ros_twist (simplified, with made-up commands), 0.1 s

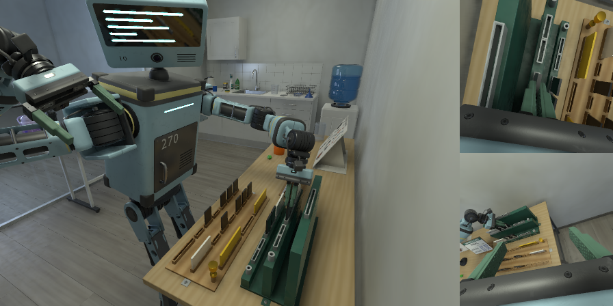R 222 -402 519, 74 18 -64, 1 -97 -25, 110. L 549 -16 185, 0 -35 -94, -100 0 0, 5. Base. Camera 660 -675 632, -42 82 -38, 89 45 -1

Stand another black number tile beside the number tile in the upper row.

right_twist: {linear: {x: 0.000, y: 0.000, z: 0.000}, angular: {x: 0.00, y: 0.00, z: 0.00}}
right_gripper: {position: 0.110}
left_twist: {linear: {x: 0.000, y: 0.000, z: 0.000}, angular: {x: 0.00, y: 0.00, z: 0.00}}
left_gripper: {position: 0.028}
cmd_vel: {linear: {x: 0.000, y: 0.000}, angular: {z: 0.00}}
